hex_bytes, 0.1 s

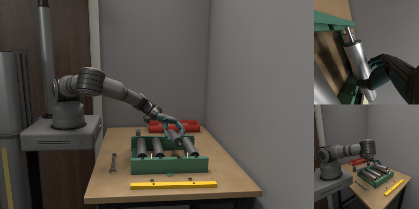R 78 356 1018, 25 77 -59, 97 -20 14, 31, tips 14 17 105, 20 60 105, 5 61 105. Base. Camera 465, 0 21 98, 100 -1 0

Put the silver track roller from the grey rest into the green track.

8067FB809800800800CC2800800800800800800800800800800800800
